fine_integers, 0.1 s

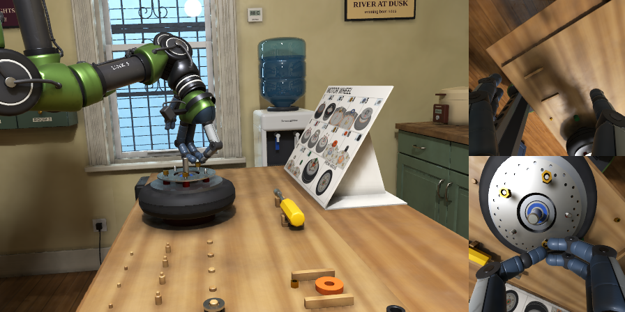R 474 28 119, 0 1 -100, -67 74 0, 0, tips 0 -8 130, 12 9 131, -12 5 129. L 445 361 169, 0 0 -100, 83 -56 0, 126, tips 0 75 145, 12 -74 147, -12 -74 146. Base. Camera 486 -800 284, 7 98 -18, 100 -8 -4
47382,2791,11949,-11330,29289,89,0,0,-841,12966,1152,930,13125,-1151,514,12947,44458,36102,16883,-27741,-14688,-61,12610,0,7534,14506,1152,-7400,14658,-1151,-7399,14633,0,0,0

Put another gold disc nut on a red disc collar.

47324,2734,11583,-11326,29287,92,0,0,-568,12773,1152,514,12935,-1151,452,12956,44461,36113,16876,-27733,-14684,-66,12610,0,7528,14511,1152,-7335,14669,-1151,-7391,14640,-6,15,3
